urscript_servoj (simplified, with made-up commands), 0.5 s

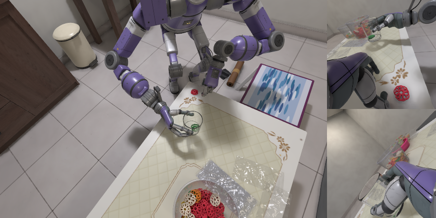R joints 57 51 -33 107 62 0 71, 633 -136 129, 32 94 -12, 95 -33 1, 70, tips 15 7 125, 21 94 128, 4 90 126, -12 89 122. L joints 80 39 -68 140 20 -78 69, 429 -13 57, -10 -28 -95, -94 35 0, 32, tips 15 -15 109, 16 -80 109, 6 -43 74, -10 -40 66. Torso joints 18. Camera 923 -236 752, -52 0 -85, 18 98 -11
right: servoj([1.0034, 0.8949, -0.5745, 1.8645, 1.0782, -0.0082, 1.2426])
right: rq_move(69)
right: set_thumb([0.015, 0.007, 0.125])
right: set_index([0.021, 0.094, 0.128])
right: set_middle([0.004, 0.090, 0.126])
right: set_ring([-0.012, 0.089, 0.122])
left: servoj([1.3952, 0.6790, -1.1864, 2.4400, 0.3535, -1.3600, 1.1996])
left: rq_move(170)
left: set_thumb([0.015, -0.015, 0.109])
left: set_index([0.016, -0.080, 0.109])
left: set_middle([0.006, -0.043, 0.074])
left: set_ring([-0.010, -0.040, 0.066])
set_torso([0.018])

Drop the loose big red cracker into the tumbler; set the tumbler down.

right: servoj([1.0024, 0.8950, -0.5725, 1.8658, 1.0783, -0.0089, 1.2428])
right: rq_move(110)
right: set_thumb([0.016, 0.034, 0.122])
right: set_index([0.021, 0.089, 0.129])
right: set_middle([0.004, 0.074, 0.124])
right: set_ring([-0.012, 0.086, 0.122])
left: servoj([1.2917, 0.6004, -1.2766, 2.3872, 0.1663, -1.3488, 1.2212])
left: rq_move(171)
left: set_thumb([0.015, -0.014, 0.109])
left: set_index([0.015, -0.080, 0.110])
